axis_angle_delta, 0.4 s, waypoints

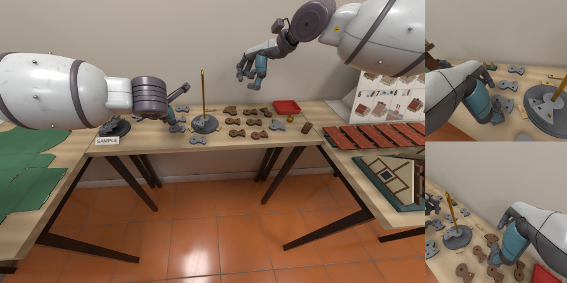R 790 -164 165, -10 28 -96, 94 34 0, 27, tips 24 25 133, 25 91 135, 9 54 93. L 733 132 36, 19 -22 -96, -79 -61 -2, 26, tips 24 -26 134, 25 -90 135, 8 -54 93. Base. Camera 256 -5 432, 68 -4 -73, -6 -100 0

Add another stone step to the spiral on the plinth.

right position: -0.1 0.0 -0.1; gripper: 2.7; thumb: 0.0 0.0 0.0; index: 0.0 0.1 0.0; middle: 0.0 0.0 0.0
left position: -0.1 -0.1 -4.0; rotation: 0.80 0.55 -0.24 0.2; gripper: 2.6; thumb: -0.1 0.1 0.0; index: 0.0 -0.1 0.0; middle: 0.0 0.0 0.0
base: 0.0 0.0 0.0
